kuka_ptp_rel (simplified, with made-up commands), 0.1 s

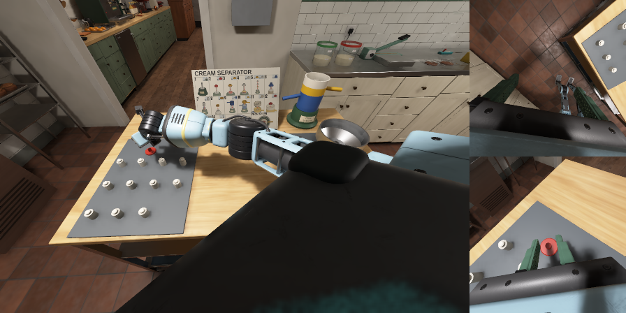R joints 91 9 -74 49 -136 47 34, 767 -84 923, 69 15 -71, 22 -97 1, 32. L joints 141 62 -103 92 105 -104 30, 472 410 1160, 0 0 -100, 0 -100 0, 110. Torso joints 460. Base. Head -40 48. Camera 141 -50 1375, 51 -43 -74, -64 -77 0

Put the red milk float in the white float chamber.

R: PTP_REL {A1 -0.15, A2 -0.01, A3 -0.04, A4 -0.06, A5 -0.10, A6 -0.17, A7 0.05}
